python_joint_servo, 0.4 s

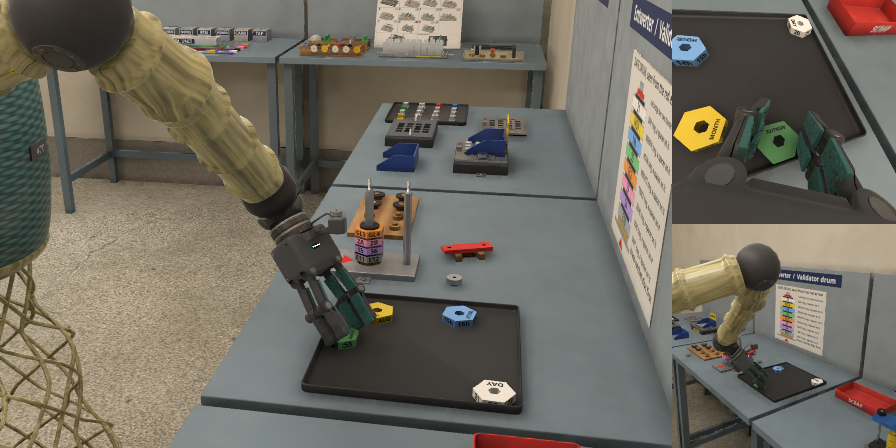R joints 115 33 41 120 54 74 -48, 737 -226 39, 54 -40 -74, -60 -80 0, 47. Torso joints 658. Base. Camera 799 -1257 591, -7 93 -36, 100 7 -1
arm.servo_j([2.010, 0.584, 0.724, 2.091, 0.935, 1.299, -0.837])
arm.gripper.move(0.047)
torso.move(0.658)
base.move(0.000, 0.000, 0.000)

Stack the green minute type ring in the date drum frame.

arm.servo_j([2.067, 0.579, 0.765, 2.102, 1.013, 1.325, -0.881])
arm.gripper.move(0.037)
torso.move(0.659)
